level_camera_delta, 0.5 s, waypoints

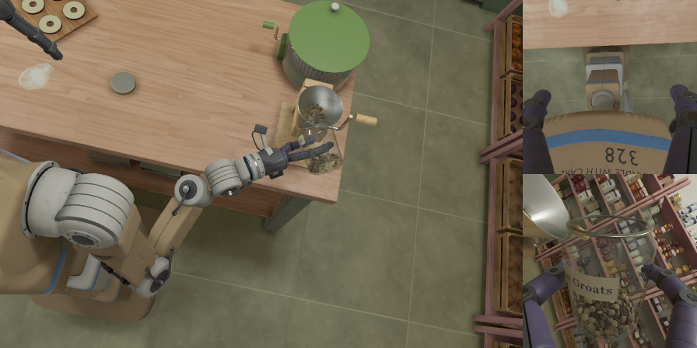R 246 870 332, 92 1 38, 20 -87 -44, 74, tips 0 -48 146, 0 43 146. L -350 678 420, 0 100 0, 98 0 -19, 126, tips 0 75 146, 0 -74 147. Camera 1175, 12 95 28, 99 -13 0

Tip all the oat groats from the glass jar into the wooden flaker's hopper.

R556485515483518494485t500536493i500449482 L500500500500500500500
